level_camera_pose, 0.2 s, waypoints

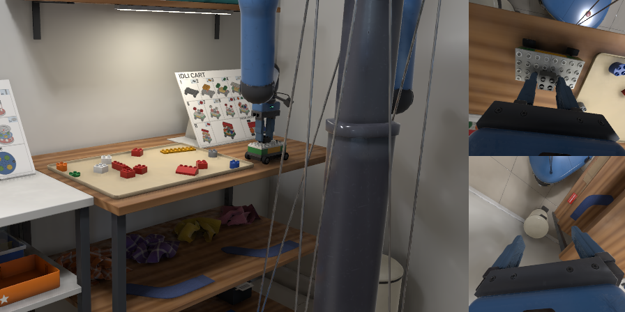R 457 372 1887, 0 100 0, -100 0 -1, 94. L 121 408 1895, 0 100 0, -71 0 -70, 39. Base. Camera 487, 1 25 97, 100 -4 0
R614593722500600500400500499094 L530602724500600500429500430039 B500500500

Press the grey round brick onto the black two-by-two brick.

L530602724500600500428500430045
